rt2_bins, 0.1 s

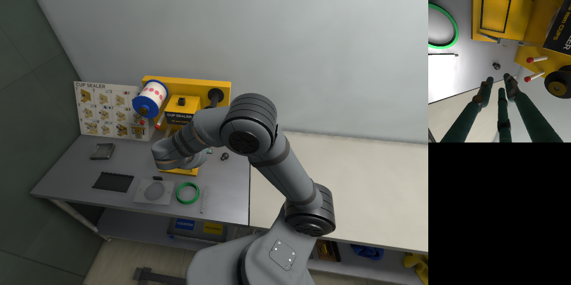R 497 55 205, 51 -42 -75, 81 51 27, 29. Base. Head -15 47. Camera 17 149 800, 66 -17 -73, -26 -97 0

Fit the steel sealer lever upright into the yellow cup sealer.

0 123 131 121 138 137 122 197 128 128 128 128 128
